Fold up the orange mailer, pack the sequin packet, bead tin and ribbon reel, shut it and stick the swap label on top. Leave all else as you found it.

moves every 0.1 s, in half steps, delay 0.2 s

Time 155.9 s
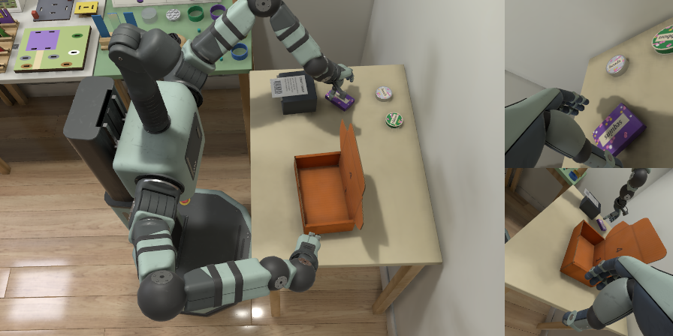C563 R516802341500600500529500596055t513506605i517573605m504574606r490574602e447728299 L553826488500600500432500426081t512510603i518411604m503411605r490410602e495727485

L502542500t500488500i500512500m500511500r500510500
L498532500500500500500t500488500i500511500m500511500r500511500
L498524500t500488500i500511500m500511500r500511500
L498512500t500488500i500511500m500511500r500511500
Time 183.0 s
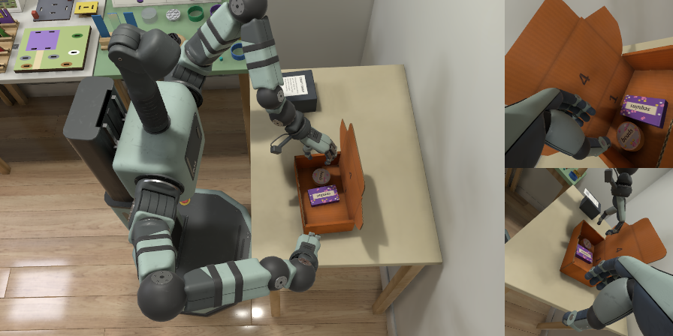C563 R516802342500600500529500596055t513506605i517573605m504574606r490574602e447728299 L530810420507600498406507532043t513488604i518433606m503433606r490432602e484713474

R498498502 L492498575503510506500t500512500i500489500m500489500r500489500
L492504575502510504500t500512499i500489499m500488500r500488500
L494512573501512506500i500492499e480538591
L499530563500510504500e494546573
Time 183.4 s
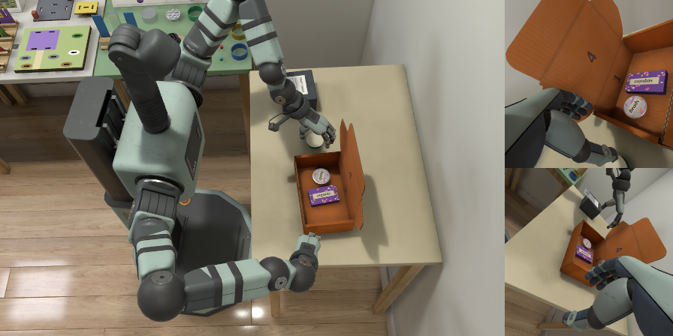C563 R516802341500600500529500596055t513506605i517573605m504574606r490574602e447728299 L528810434503600499408503539072t513503605i518418606m503419606r490418603e479716493

L506546550502506504500e510548551
L512560533e527546525
L514560517e535540506
L509540505e526524499
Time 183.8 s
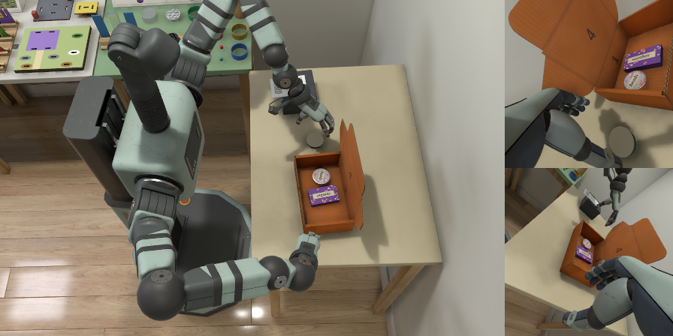C563 R516802342500600500529500596055t513506605i517573605m504574606r490574602e447728299 L529819447500600500411500545081t513509604i518412605m503412606r490412603e480726505

Le512510499
hold
L496498500
hold
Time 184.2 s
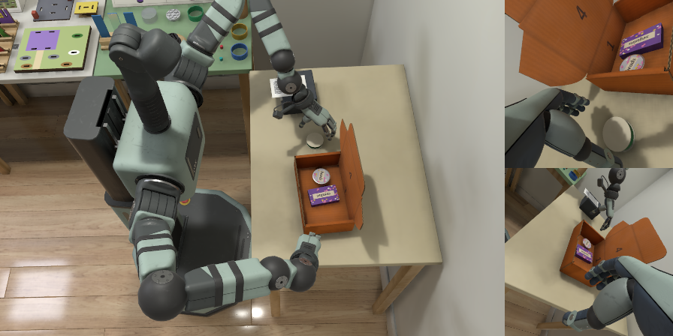C563 R517802341500600500529500596055t513506605i517573605m504574606r490574602e447728299 L531824447500600500411500545081t513509604i518412605m503412606r490412603e483729505

hold
L496526498t500493501i500503501m500502500r500502500
L492550497t500490501i500507501m500506500r500506500
L492556499t500487501i500510501m500509500r500509500
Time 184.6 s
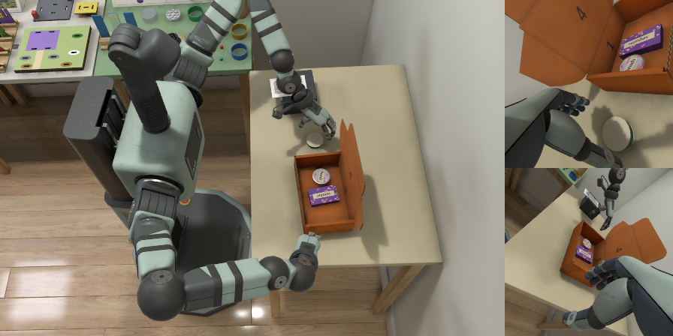C563 R516802341500600500529500596055t513506605i517573605m504574606r490574602e447728299 L530825447500600500411500545081t513509604i518412605m503412606r490412603e485730505

L494548501t500488500i500510500m500511500r500510500
L496536500t500489500i500509500m500511500r500510500
L496526500t500489500i500509500m500511500r500511500
L498514500i500509500m500511500r500511500
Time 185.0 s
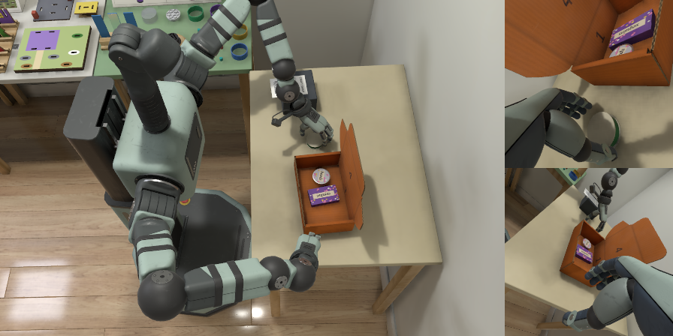C563 R517802341500600500529500596055t513506605i517573605m504574606r490574602e447728299 L529837447500600500411499545056t513493605i518425606m503424606r490424603e490736503

Lt500499500i500509500m500500499r500511500
Li500498499m500500499r500504500
Lt500494499i500498499m500501499
Lt500488499i500499500m500503500r500499499
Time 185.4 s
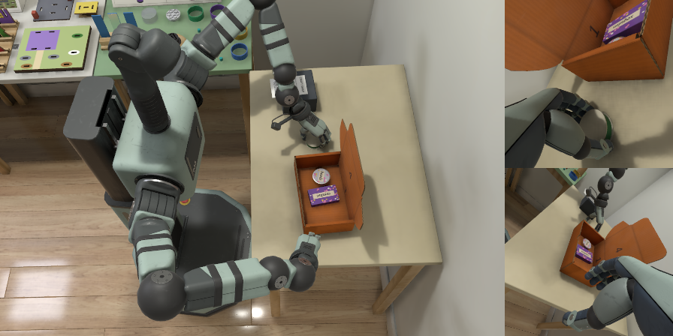C563 R516802341500600500529500596055t513506605i517573605m504574606r490574602e447728299 L529838447500600501411500545047t513490605i518433606m503430605r490434603e491738503

Lt500487499i500504500m500504500r500501499
Lt500490499r500503499
Lt499490498i500506499m501507499
hold
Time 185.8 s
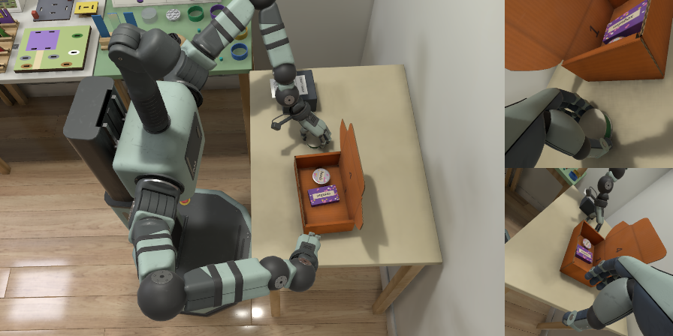C563 R516802341500600500529500596055t513506605i517573605m504574606r490574602e447728299 L529838447500600500411500545044t514486605i518431606m503429605r489433602e491738503

hold
L498482500
L498460500
L498432500
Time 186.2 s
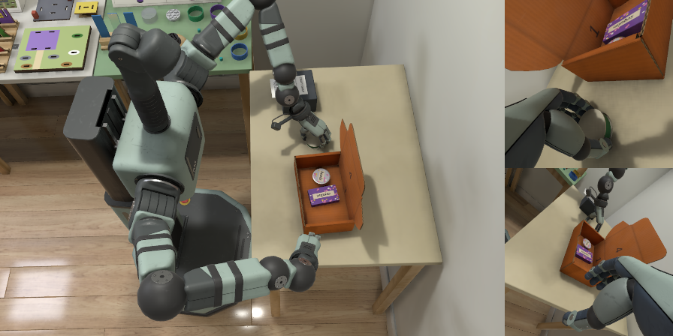C563 R516802341500600500529500596055t513506605i517573605m504574606r490574602e447728299 L529838447500600500411499545043t513487604i518433605m503430605r489434602e491737503

L496414498
L499400488
L499402474
L501426441500496500500
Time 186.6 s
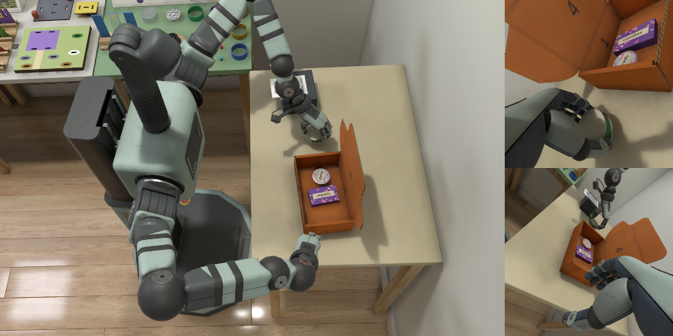C563 R516802341500600500529500596055t513506605i517573605m504574606r490574602e447728299 L529824446500600500411500545043t513487604i518433605m503430605r489434602e482726503

L504454413500490500500
L506482395500490500500
L506494389498490500500e537482381
L503500387498490500500e533494380
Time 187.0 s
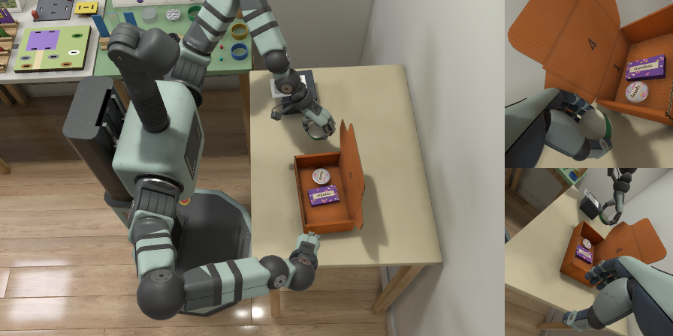C563 R516802342500600500529500596055t513506605i517573605m504574606r490574602e447728299 L530810433500600501409500541043t513487604i518433605m503430605r489434602e482715486

L504500391498488500500e523500383
L504500391498488500500e515506384
L504500391500490498500e510514390
L504508395500490498500e508524392
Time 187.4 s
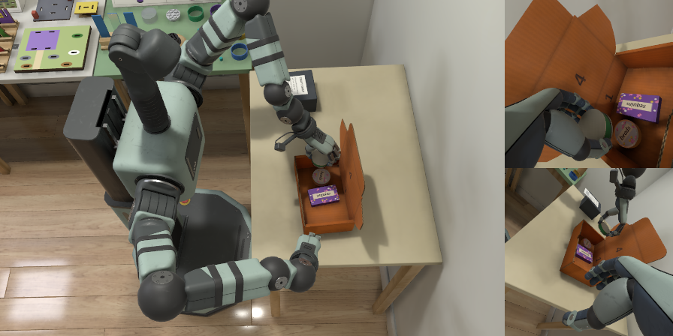C563 R516802341500600500529500596055t513506605i517573605m504574606r490574602e447728299 L532810407500600500405499532043t513487604i518433605m503430605r489434602e487714461

L505522401498488500500
L508552427
L511578454
L510588481
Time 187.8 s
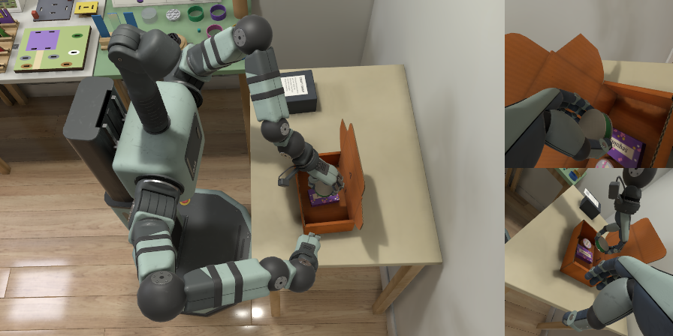C563 R516802341500600500529500596055t513506605i517573605m504574606r490574602e447728299 L533813388500600500403500526043t513487604i518433605m503430605r489434602e489721441

L510578497e536562476
L504560504e536556494
L503546506e528546499
L502532504e518532496
